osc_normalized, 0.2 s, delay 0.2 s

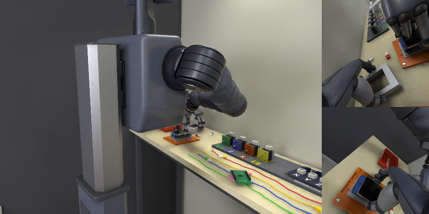R 457 272 48, 0 0 -100, 11 99 0, 51, tips 15 11 125, 23 77 125, 6 77 125, -10 40 65, -21 39 59. L 620 336 27, 0 0 -100, -17 98 0, 62, tips 15 -7 124, 24 -85 125, 7 -85 125, -10 -43 56, -22 -41 51. Base. Camera -408 -682 440, 60 78 -20, 79 -61 0

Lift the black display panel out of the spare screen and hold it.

[0.006, -0.010, 0.106, 0.000, 0.000, -0.007, 0.27, -0.001, 0.006, 0.000, 0.002, -0.007, -0.001, -0.001, -0.007, -0.004, 0.000, 0.002, -0.011, 0.002, -0.002, -0.006, 0.000, 0.000, 0.000, 0.000, 0.000, 0.000, -0.41, -0.003, 0.050, 0.000, 0.001, -0.032, 0.000, -0.001, -0.032, 0.002, 0.000, 0.000, 0.000, 0.000, 0.000, 0.000, 0.000, 0.000, 0.000]
